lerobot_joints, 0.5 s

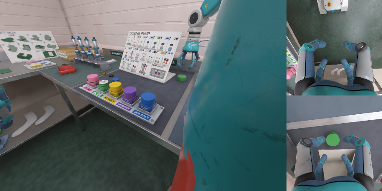R joints 31 118 -78 94 -57 47 115, 216 -689 102, 0 1 -100, 78 62 1, 63, tips 0 -38 123, 38 0 123, 0 39 123, -38 0 123. L joints 92 21 -84 86 -87 79 -149, 425 -11 137, 0 0 -100, -63 78 0, 61, tips 0 37 123, 37 0 123, 0 -37 123, -37 0 123. Torso joints 484. Base. Head -57 34. Camera 124 -75 273, 45 -69 -57, -84 -54 0
{"right_j1.pos": 30.6, "right_j2.pos": 117.6, "right_j3.pos": -78.4, "right_j4.pos": 94.2, "right_j5.pos": -57.0, "right_j6.pos": 47.0, "right_j7.pos": 115.3, "right_grip.pos": 50, "right_thumb_x.pos": 0.0, "right_thumb_y.pos": -37.9, "right_thumb_z.pos": 122.7, "right_index_x.pos": 37.5, "right_index_y.pos": 0.0, "right_index_z.pos": 122.6, "right_middle_x.pos": 0.0, "right_middle_y.pos": 38.5, "right_middle_z.pos": 123.0, "right_ring_x.pos": -38.0, "right_ring_y.pos": 0.0, "right_ring_z.pos": 123.2, "left_j1.pos": 91.8, "left_j2.pos": 21.2, "left_j3.pos": -84.2, "left_j4.pos": 86.0, "left_j5.pos": -87.3, "left_j6.pos": 78.8, "left_j7.pos": -149.0, "left_grip.pos": 48, "left_thumb_x.pos": 0.0, "left_thumb_y.pos": 37.1, "left_thumb_z.pos": 123.2, "left_index_x.pos": 36.8, "left_index_y.pos": 0.0, "left_index_z.pos": 122.9, "left_middle_x.pos": 0.0, "left_middle_y.pos": -36.9, "left_middle_z.pos": 122.7, "left_ring_x.pos": -36.7, "left_ring_y.pos": 0.0, "left_ring_z.pos": 122.8, "t1.pos": 484.1, "forward.pos": 0.0, "left.pos": 0.0, "turn_left.pos": 0.0, "pan.pos": -57.3, "tilt.pos": 34.5}

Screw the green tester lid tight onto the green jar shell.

{"right_j1.pos": 29.7, "right_j2.pos": 115.2, "right_j3.pos": -79.0, "right_j4.pos": 91.9, "right_j5.pos": -57.4, "right_j6.pos": 45.2, "right_j7.pos": 115.1, "right_grip.pos": 50, "right_thumb_x.pos": 0.0, "right_thumb_y.pos": -37.4, "right_thumb_z.pos": 122.7, "right_index_x.pos": 37.2, "right_index_y.pos": 0.0, "right_index_z.pos": 122.6, "right_middle_x.pos": 0.0, "right_middle_y.pos": 38.4, "right_middle_z.pos": 123.0, "right_ring_x.pos": -37.7, "right_ring_y.pos": 0.0, "right_ring_z.pos": 123.2, "left_j1.pos": 91.8, "left_j2.pos": 21.2, "left_j3.pos": -84.2, "left_j4.pos": 86.0, "left_j5.pos": -87.3, "left_j6.pos": 78.8, "left_j7.pos": -149.0, "left_grip.pos": 48, "left_thumb_x.pos": 0.0, "left_thumb_y.pos": 36.3, "left_thumb_z.pos": 123.2, "left_index_x.pos": 36.6, "left_index_y.pos": 0.0, "left_index_z.pos": 122.9, "left_middle_x.pos": 0.0, "left_middle_y.pos": -36.7, "left_middle_z.pos": 122.7, "left_ring_x.pos": -36.2, "left_ring_y.pos": 0.0, "left_ring_z.pos": 122.7, "t1.pos": 484.1, "forward.pos": 0.0, "left.pos": 0.0, "turn_left.pos": 0.0, "pan.pos": -57.2, "tilt.pos": 34.5}
